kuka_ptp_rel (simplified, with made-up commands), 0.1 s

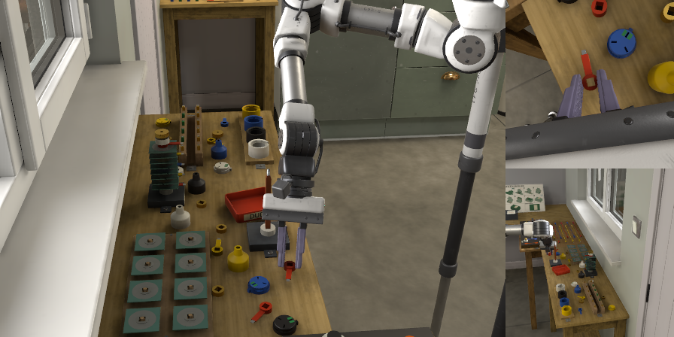R joints 27 99 -115 115 -101 35 17, 650 295 33, 11 48 -87, 97 -23 0, 20. Torso joints 665. Base. Camera 795 1219 737, -7 -87 -48, -100 8 0

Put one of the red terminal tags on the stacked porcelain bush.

PTP_REL {A1 0.52, A2 0.31, A3 1.25, A4 -0.42, A5 4.47, A6 0.92, A7 -6.98}
GRIP(10.4)
